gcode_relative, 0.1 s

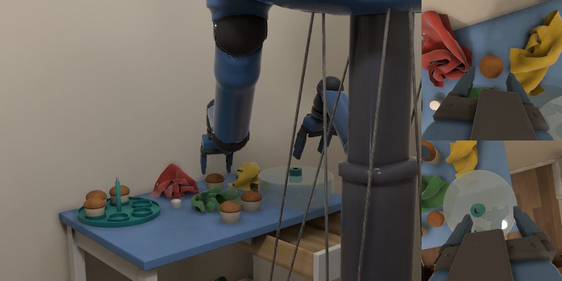R 417 -301 966, 39 0 -92, -1 -100 0, 94. L 646 -101 901, 35 -16 -92, -42 -91 0, 72. Base. Camera -984 1012 1401, 81 -55 -20, -56 -83 -3

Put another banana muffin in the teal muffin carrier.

T2 G91 G1 X0.4 Y-0.5 Z-0.6
